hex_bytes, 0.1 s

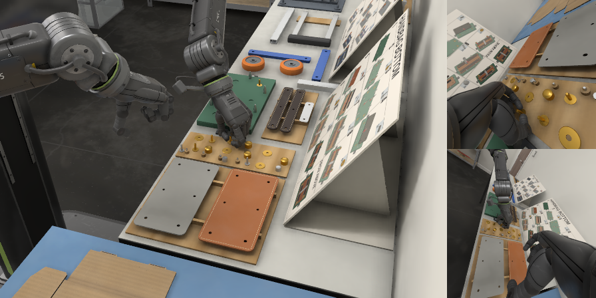R -133 457 658, 0 100 0, 81 0 59, 39, tips 12 4 96, 13 75 97, 5 37 62, -8 34 55, -18 33 50. L 4 661 880, -1 100 0, -66 0 75, 3, tips 14 -28 89, 16 -51 90, 6 -37 59, -8 -34 53, -18 -33 48. Base. Camera 663, -1 61 79, 100 2 0

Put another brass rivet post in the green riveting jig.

8008008008008008008438008008008008008008008008008008008008008008007FE7FF7C8800800800FC98008008008008008008008007ED800800800800800800800800800
